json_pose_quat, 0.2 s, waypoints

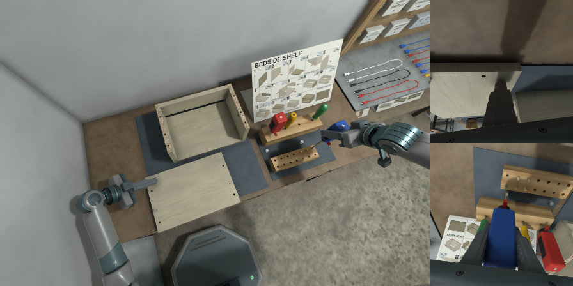R 468 -596 1075, 49 0 -87, 0 100 0, 42. L 539 115 891, 18 -68 -71, 97 26 0, 0. Base. Camera 301 -80 1810, 33 -11 -94, -32 -95 0
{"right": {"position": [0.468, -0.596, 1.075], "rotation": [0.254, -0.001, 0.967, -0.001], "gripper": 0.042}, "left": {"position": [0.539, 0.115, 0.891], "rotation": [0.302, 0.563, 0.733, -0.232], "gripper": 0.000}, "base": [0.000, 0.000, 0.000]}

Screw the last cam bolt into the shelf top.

{"right": {"position": [0.468, -0.596, 1.072], "rotation": [0.252, 0.000, 0.968, 0.000], "gripper": 0.032}, "left": {"position": [0.538, 0.115, 0.886], "rotation": [0.298, 0.564, 0.735, -0.232]}}
